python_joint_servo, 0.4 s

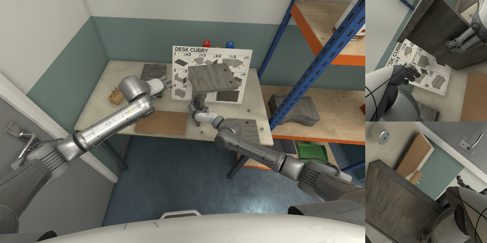R joints 18 34 -52 89 58 16 -111, 677 -129 928, 100 8 -1, -8 100 -1, 11, tips 16 34 134, 25 61 135, 7 61 135, -11 61 131. L joints 36 28 -52 100 17 -59 13, 679 67 982, 31 15 -94, -66 74 -10, 104, tips 6 36 117, 24 -137 117, 7 -138 117, -12 -138 113. Torso joints 900. Base. Head -5 56. Camera 126 -7 1586, 56 -5 -83, -9 -100 0
right.servo_j([0.322, 0.591, -0.915, 1.554, 1.007, 0.274, -1.935])
right.gripper.move(0.011)
right.move_thumb(0.016, 0.034, 0.134)
right.move_index(0.025, 0.061, 0.135)
right.move_middle(0.007, 0.061, 0.135)
right.move_ring(-0.011, 0.061, 0.131)
left.servo_j([0.621, 0.491, -0.899, 1.738, 0.299, -1.030, 0.225])
left.gripper.move(0.104)
left.move_thumb(0.006, 0.036, 0.117)
left.move_index(0.024, -0.137, 0.117)
left.move_middle(0.007, -0.138, 0.117)
left.move_ring(-0.012, -0.138, 0.113)
torso.move(0.900)
base.move(0.000, 0.000, 0.000)
head.move(-0.089, 0.976)

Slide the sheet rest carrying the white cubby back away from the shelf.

right.servo_j([0.325, 0.591, -0.919, 1.551, 1.007, 0.278, -1.931])
right.gripper.move(0.001)
right.move_thumb(0.018, 0.090, 0.098)
right.move_index(0.018, 0.027, 0.114)
right.move_middle(0.006, 0.046, 0.127)
right.move_ring(-0.011, 0.051, 0.127)
left.servo_j([0.536, 0.359, -0.836, 1.621, 0.175, -1.087, 0.436])
left.move_middle(0.007, -0.137, 0.117)
